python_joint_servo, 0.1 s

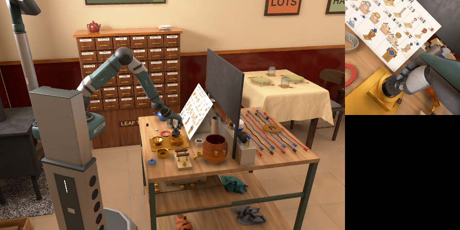R joints 50 44 112 -16 5, 440 -420 115, 8 0 -100, 59 -81 4, 5, tips 15 37 124, 21 56 125, 4 57 125. Torso joints 703. Base. Camera -1069 -942 974, 85 31 -43, 33 -94 -1
arm.servo_j([0.868, 0.766, 1.955, -0.272, 0.095])
arm.gripper.move(0.005)
arm.move_thumb(0.015, 0.037, 0.124)
arm.move_index(0.021, 0.056, 0.125)
arm.move_middle(0.004, 0.057, 0.125)
torso.move(0.703)
base.move(0.000, 0.000, 0.000)

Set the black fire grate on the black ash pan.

arm.servo_j([0.868, 0.765, 1.956, -0.272, 0.095])
arm.gripper.move(0.000)
arm.move_thumb(0.017, 0.046, 0.121)
arm.move_index(0.020, 0.048, 0.122)
arm.move_middle(0.005, 0.053, 0.123)
